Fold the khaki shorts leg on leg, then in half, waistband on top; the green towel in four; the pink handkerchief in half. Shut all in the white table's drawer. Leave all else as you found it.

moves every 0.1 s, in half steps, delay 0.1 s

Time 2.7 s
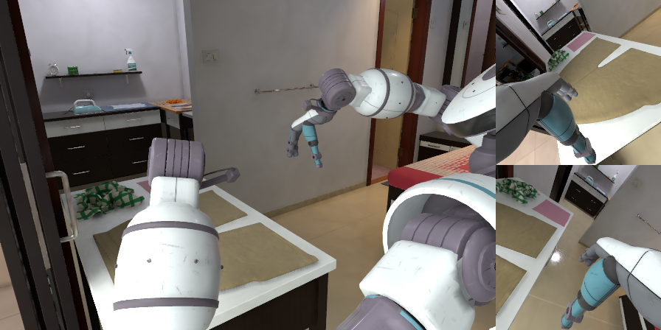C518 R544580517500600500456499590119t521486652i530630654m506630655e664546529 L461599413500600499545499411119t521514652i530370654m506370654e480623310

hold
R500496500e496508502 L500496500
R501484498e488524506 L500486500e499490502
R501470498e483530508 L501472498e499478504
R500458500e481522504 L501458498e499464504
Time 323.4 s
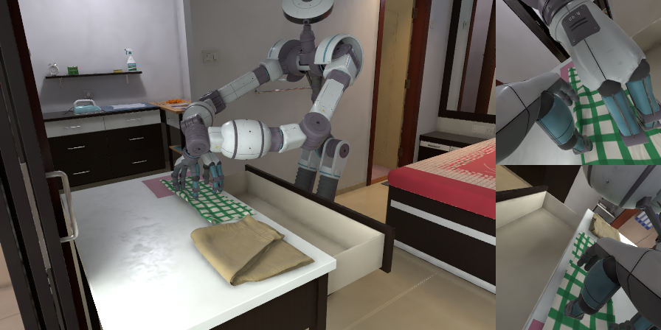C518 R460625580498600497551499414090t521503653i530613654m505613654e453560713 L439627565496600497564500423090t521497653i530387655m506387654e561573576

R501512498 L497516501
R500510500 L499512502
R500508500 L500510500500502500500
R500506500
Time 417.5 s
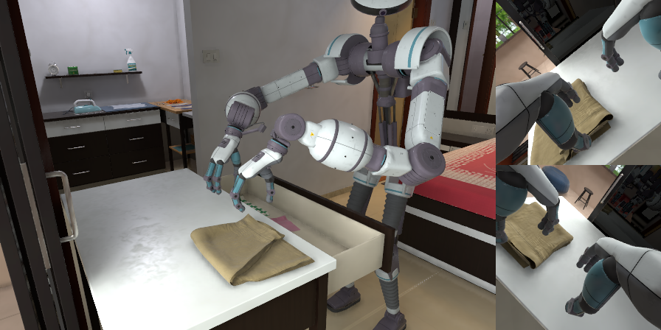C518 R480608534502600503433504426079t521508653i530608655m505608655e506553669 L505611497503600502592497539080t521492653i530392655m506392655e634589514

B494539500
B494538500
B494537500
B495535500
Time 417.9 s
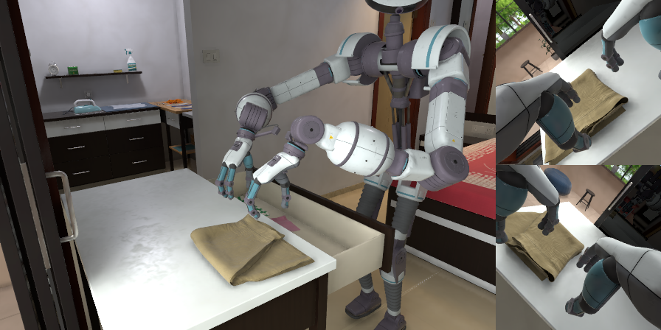C518 R490608522502600503433504426079t521508653i530608655m505608655e517553657 L515611486503600502592497539080t521492653i530392655m506392655e645589502

B495533500
B495532501
R499502502 B495530500
B496528500
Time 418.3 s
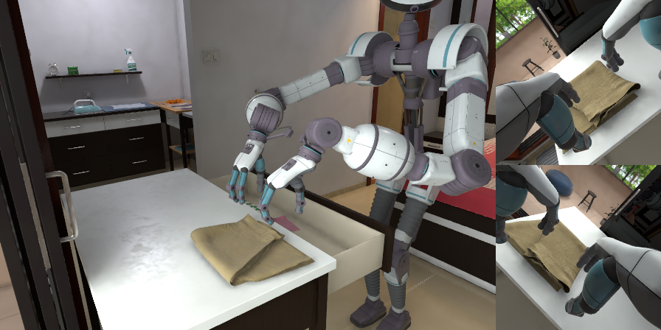C518 R500608512502600503433504426079t521508653i530608655m505608655e526553646 L524611475503600502592497539080t521492653i530392655m506392655e655589491

B496525500
B496523501
B496521500
B497519500
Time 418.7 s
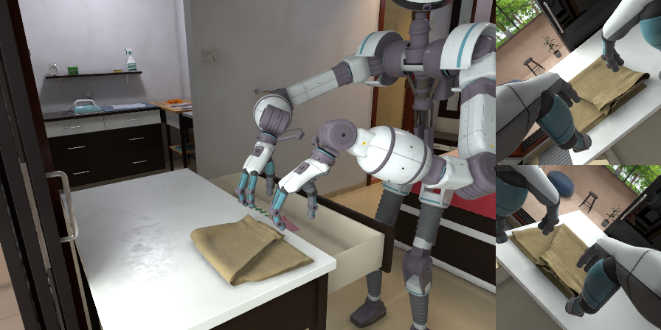C518 R507608504502600503433504426079t521508653i530608655m505608655e533553638 L531611468503600502592497539080t521492653i530392655m506392655e662589483

B498516500
B498514500
B498511500
B499509500
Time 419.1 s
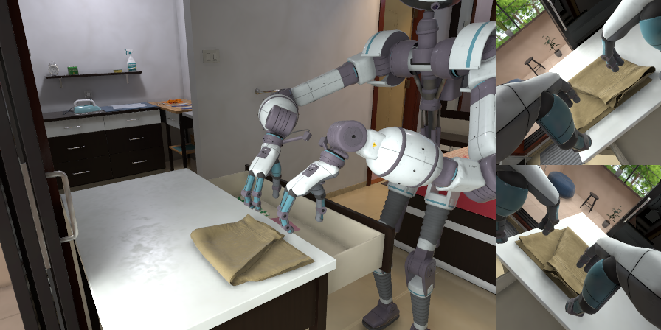C518 R511608500502600503433504426079t521508653i530608655m505608655e538553633 L535611463503600502592497539080t521492653i530392655m506392655e666589478

B499506500
hold
hold
hold
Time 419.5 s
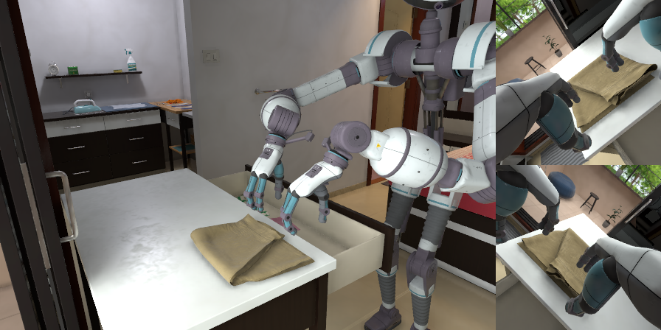C518 R512608498502600503433504426079t521508653i530608655m505608655e540553631 L537611461503600502592497539080t521492653i530392655m506392655e668589476

hold
hold
hold
R498506499 L497508501
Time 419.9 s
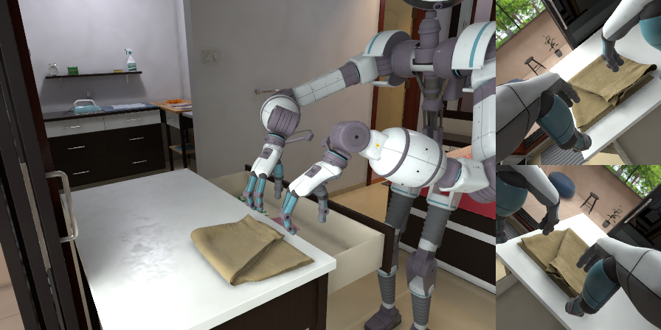C518 R512608498502600503433504426079t521508653i530608655m505608655e540553631 L537611462503600501592497539080t521492653i530392655m506392655e668589476

R493516500 L493518500
R487528501 L486530500
R484534499 L482538498
R482534498 L480540498
